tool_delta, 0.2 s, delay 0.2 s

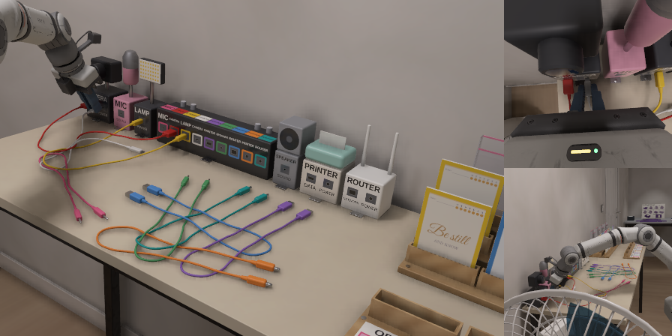R -354 459 1320, 27 87 41, 83 0 -56, 12. Camera 508, 3 41 91, 100 -8 0

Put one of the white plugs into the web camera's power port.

R510500506500500500488
